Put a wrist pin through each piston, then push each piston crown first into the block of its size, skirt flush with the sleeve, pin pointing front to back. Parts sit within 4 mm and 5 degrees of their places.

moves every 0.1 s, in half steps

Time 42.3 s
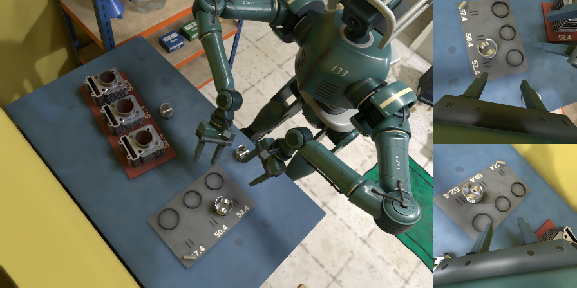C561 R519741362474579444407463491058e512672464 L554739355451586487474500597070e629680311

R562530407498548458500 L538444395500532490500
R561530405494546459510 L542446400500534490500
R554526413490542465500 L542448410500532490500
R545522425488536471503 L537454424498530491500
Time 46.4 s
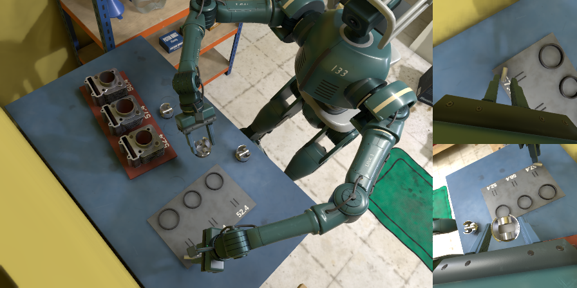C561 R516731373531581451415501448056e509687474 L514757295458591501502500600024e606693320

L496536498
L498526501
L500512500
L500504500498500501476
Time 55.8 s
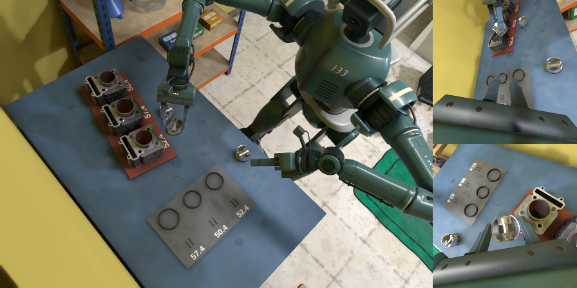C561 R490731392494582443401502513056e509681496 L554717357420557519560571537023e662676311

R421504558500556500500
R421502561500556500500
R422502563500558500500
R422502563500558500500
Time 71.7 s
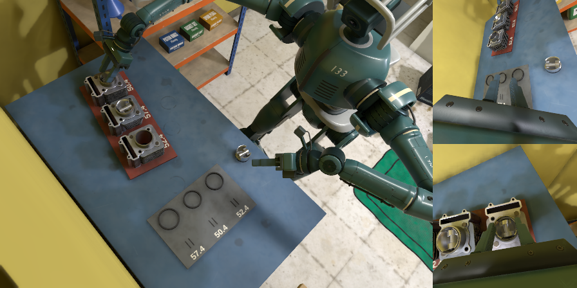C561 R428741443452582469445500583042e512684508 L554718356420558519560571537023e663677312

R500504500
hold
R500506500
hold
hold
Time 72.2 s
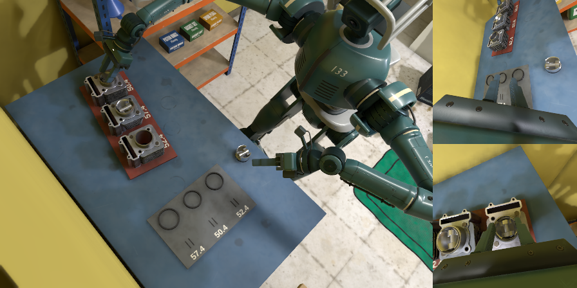C561 R428741443452582468445500583042e512684508 L554717357420557519560571537023e663677312

R508488497
R521474491500500500503
R555476476
R589494462500500500505
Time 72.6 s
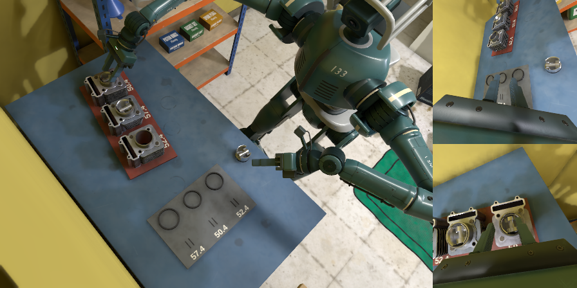C561 R434738441452582469445500583045e513682511 L554718357420558519560571537023e663677312

R608504450
R612508449502500499503
R615508449
R615508449499500498503
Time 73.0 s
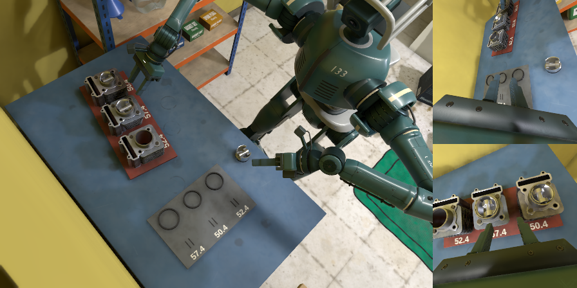C561 R458739430452582469445499583051e515680515 L554717356420557519560571537023e663677312

R614508448e495492486
R614508448
R614510448502500499500
R614510448502500499505
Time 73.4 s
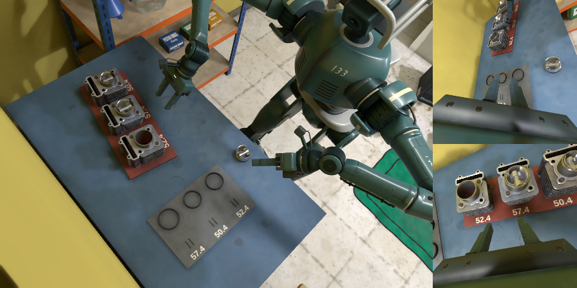C561 R483740419452582468445500583054e513679509 L554717357420557519560571537023e663677311

R614510448e482498441
R612508449500500500503e483496425
R615508449e484500414
R617508448500500497503e488504403
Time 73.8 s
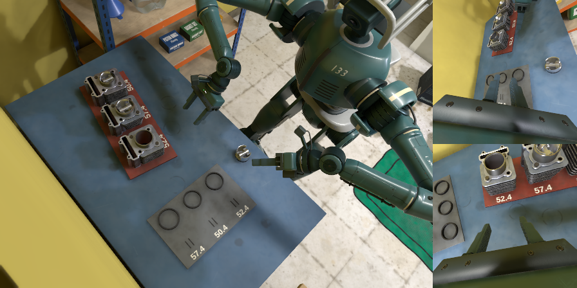C561 R505742409452582468445500583062e509679493 L554717356420557519560571537023e663676311

R615510449e497508391
R612508449e507506381
R617508448
R615508449500498500505
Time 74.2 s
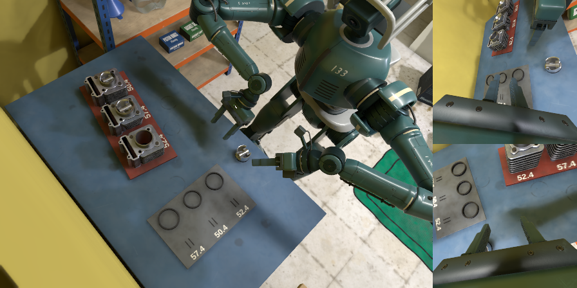C561 R533744396452582468445500583065e510681468 L554717357420557519560571537023e663676312

R611512450
R599514454
R566524472
R529532488
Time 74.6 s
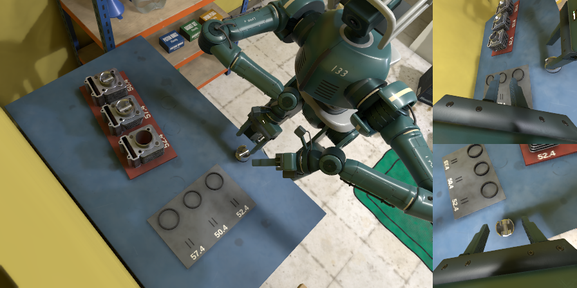C561 R553747387452582468444500583070e518687446 L554718356420557519560571537023e663677312

R508524497500500500500
hold
hold
hold
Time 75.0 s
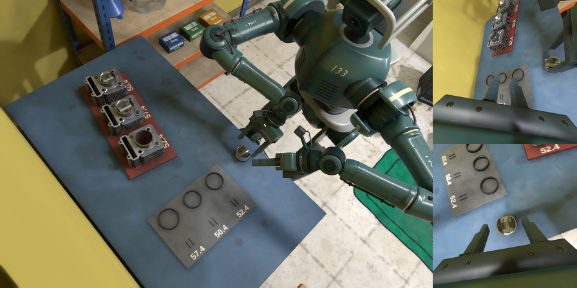C561 R554750387452582468444500583070e519689445 L554717356420557519560571537023e663677311

hold
R495512496
R491526492
R491538492e502514499
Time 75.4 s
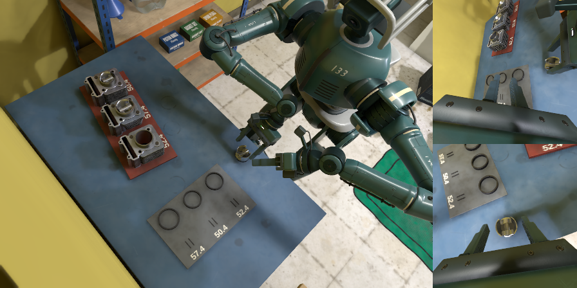C561 R553754386452582468444500583070e519690445 L554717356420558519560571537023e663677311

R494542495e503518498
R496536498e503516498
R500524500
R502512499
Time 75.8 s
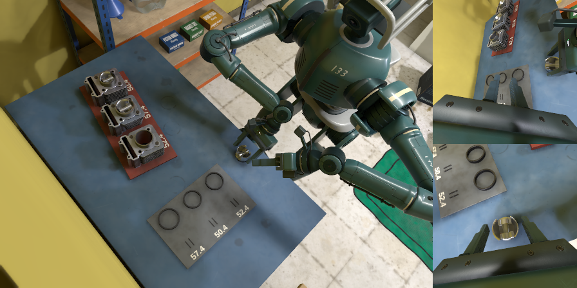C561 R553761385452582468444500583070e520693444 L554717356420558519560571537023e663677311

hold
hold
R500498500500500500460
R500498500500500500460
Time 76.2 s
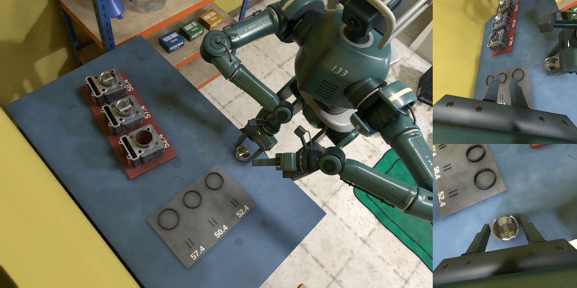C561 R553761385452582468444500583060e520694444 L554717356420557519560571537023e663677311

R500500500500500500460
R498500501500500500460
R500500500500500500490
R500500500500500500490
R500498500500500500490
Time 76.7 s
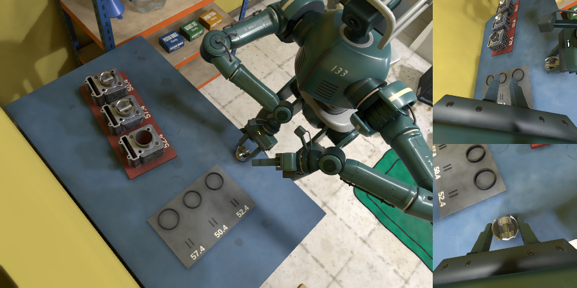C561 R553761385452582468444500583051e520694444 L554717357420557519560571537023e663677311

R497486500
R490472500
R464464502
R435462504
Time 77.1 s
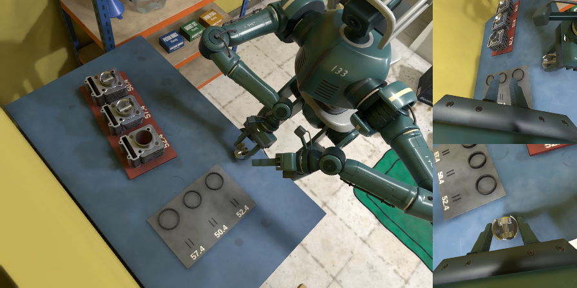C561 R549756385452582468444500583051e518690447 L554717356420557519560571537023e663677311

R414464506
R404468506e471464570
R399468507
R396468506
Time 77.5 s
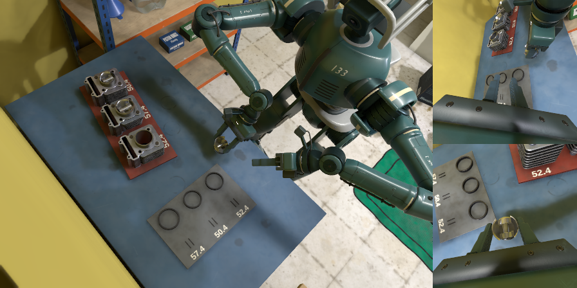C561 R529749387453582468444500583051e512683462 L554717356420557519560571537023e663676311

R398468508
R398468508
R399468507e493480550
R398468505e498478540
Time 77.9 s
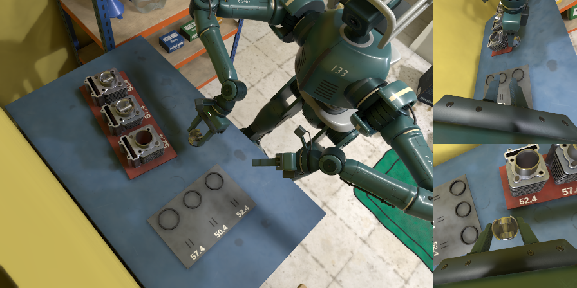C561 R507742388453582468444500583051e509679475 L554717357420557519560571537023e663676311

R398468508
R402468507
R406468506
R421474505
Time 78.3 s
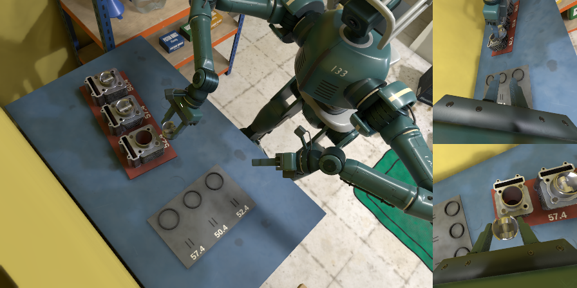C561 R485735390453582469444500583051e509677481 L554717357420558519560571537023e663677312

R442482504498500501500
R464488502
R483494501
hold
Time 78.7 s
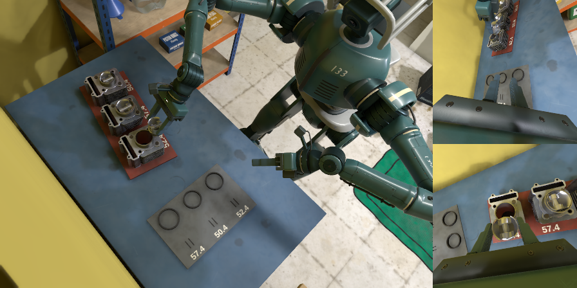C561 R476733391452582468444500583051e509677482 L554717357420557519560571537023e663677312

hold
hold
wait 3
R485502491
R471504482
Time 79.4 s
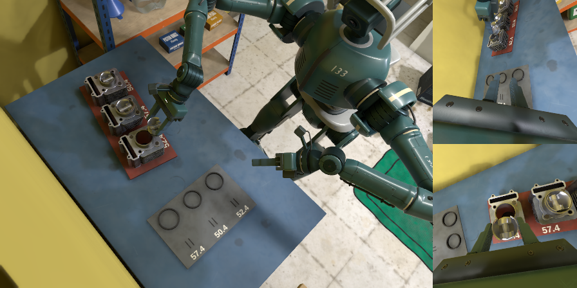C561 R475733390452582468444500583051e509677481 L554717357420557519560571537023e663677312

R459506476499502498500
R456508473e503504468
R471514482
R490518493
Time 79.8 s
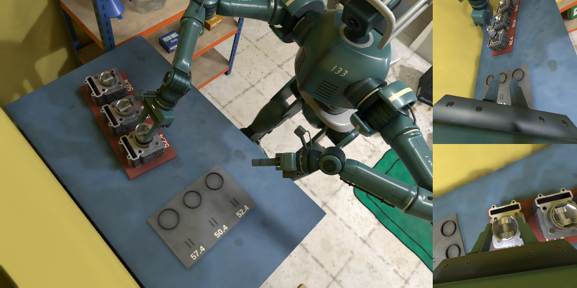C561 R467735385453582468445501584051e509678475 L554717356420557519560571537023e663677311

R497520500
R498516501
R500516500
R500516500
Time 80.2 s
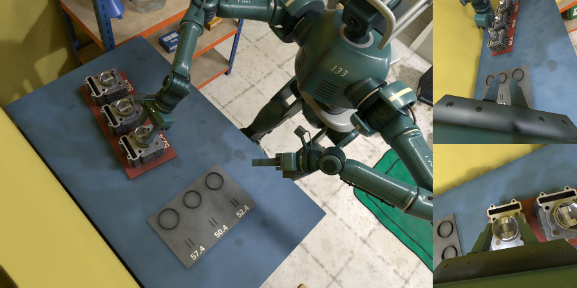C561 R466738385452582468445501583051e509680474 L554717357420557519560571537023e663677311

R501524502
R501528502
hold
R500508500502500499510
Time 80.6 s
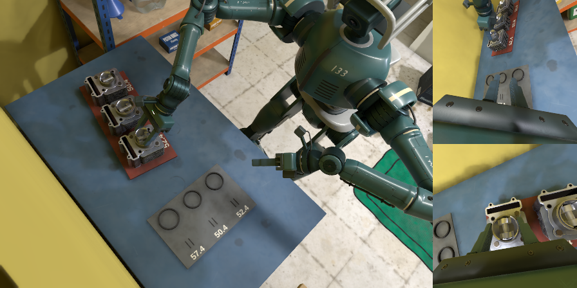C561 R466741385452582468445500584051e509682474 L554717357420557519560571537023e663677311

R500508500502500499508
hold
hold
R500504503
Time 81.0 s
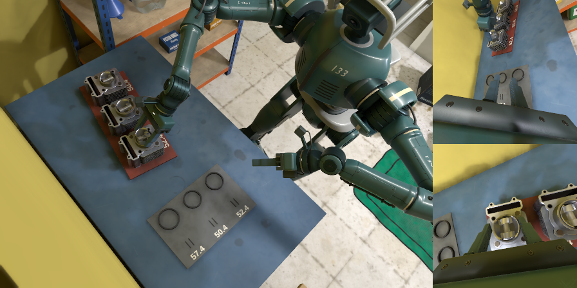C561 R467741384452582468445500583059e509682474 L554717357420557519560571537023e663677311

R500492503
R500478503
R500466500
R500468500
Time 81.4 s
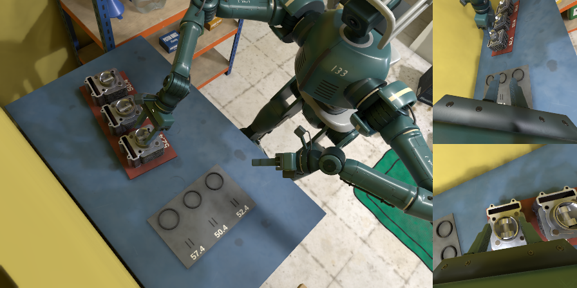C561 R466737385452582469445500584059e509680474 L554717357420557519560571537023e663677312

R500482500
hold
hold
R500498500500500500485
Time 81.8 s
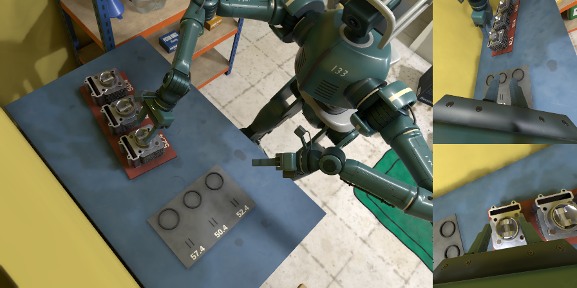C561 R466735385452582469445500584059e509679474 L554717356420557519560571537023e663677311

hold
hold
hold
R498502501
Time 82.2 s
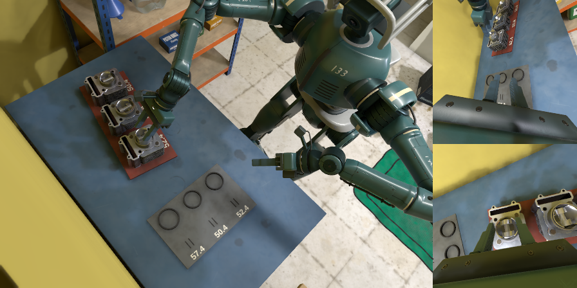C561 R466735385452582469445500584044e509679474 L554717356420557519560571537023e663677311

R498506501
R500512500
R500514500
R500512500
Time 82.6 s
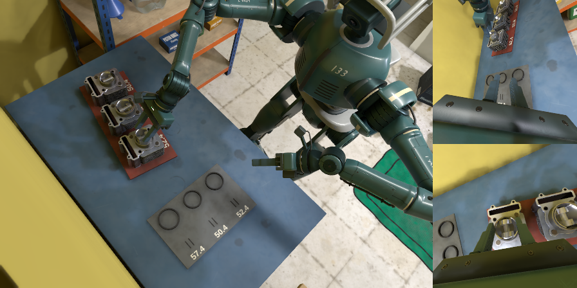C561 R466737385452582469445500584044e509680474 L554717357420557519560571537023e663677311

R500512500
R500516500
R500516500
R500510500
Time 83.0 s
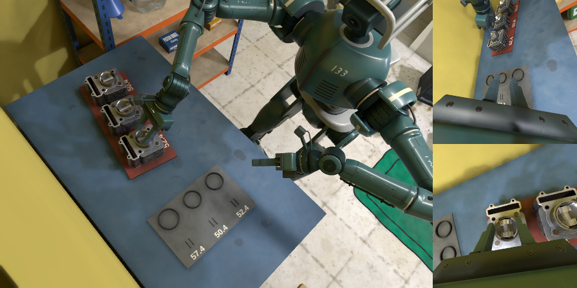C561 R466739385452582469445500584044e509681474 L554717357420557519560571537023e663677311

R502510499
R502514499
R500510500
R500506500
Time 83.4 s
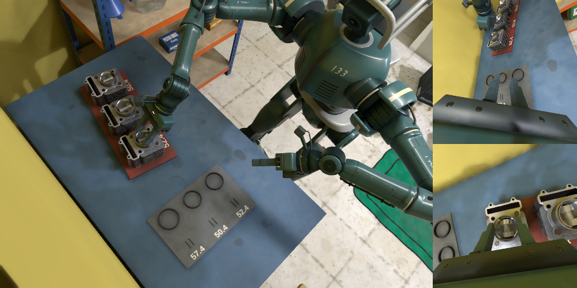C561 R466741385452582469445500584044e509682474 L554717356420557519560571537023e663677311

R500506500
R500508500
R500508500
R500508500
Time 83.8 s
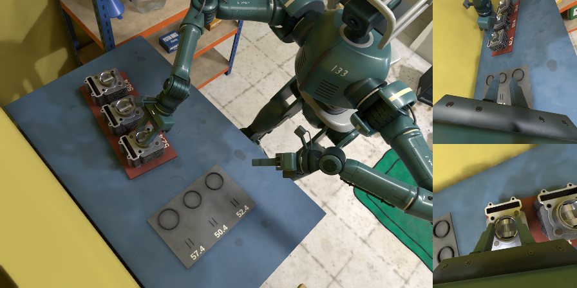C561 R466741385452582469445500584044e509682474 L554717357420557519560571537023e663677311

hold
hold
hold
hold
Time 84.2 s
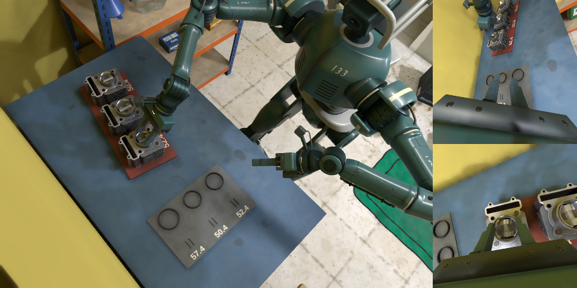C561 R466741385452582469445500584044e509682474 L554717357420557519560571537023e663677311

R501488502
R509470505500500500513
R531452521
R556444537500500500525e500460546
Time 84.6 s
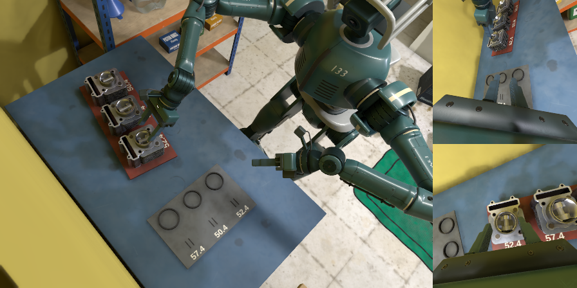C561 R470736387452582469445500584057e509679477 L554718356420557519560571537023e663677311

R571442546e503458556
R577446551500500500520e505464559
R575448551e507468555
R569452548502500499509
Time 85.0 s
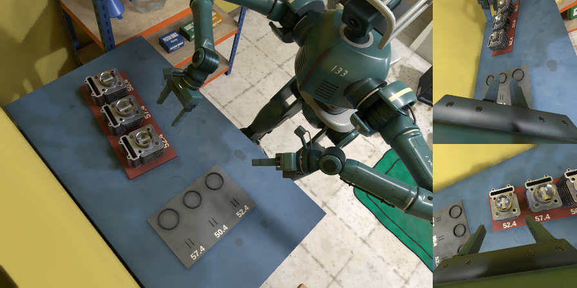C561 R487722399452582468445500584090e510671490 L554717357420557519560571537023e663677311

R552464535
R534476522
R516490511
R505498504
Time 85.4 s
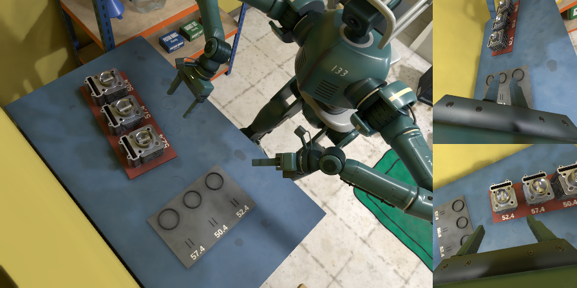C561 R493718403452582469445500584091e511668494 L554717357420557519560571537023e663677311

hold
hold
hold
hold
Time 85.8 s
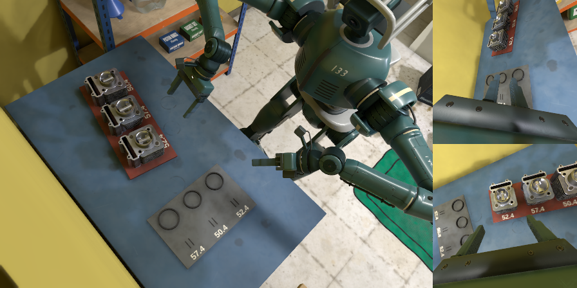C561 R494718403452582469445500584091e511668494 L554717357420557519560571537023e663677311

hold
hold
hold
hold
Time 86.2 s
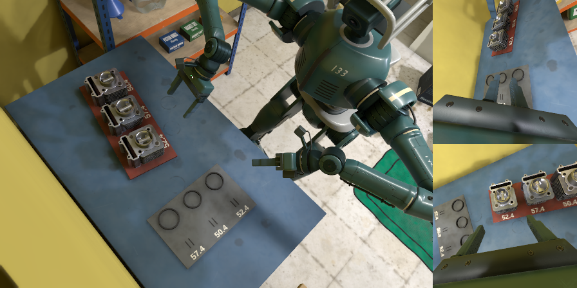C561 R493718403452582469445500584091e511668494 L554717357420557519560571537023e663677311

done
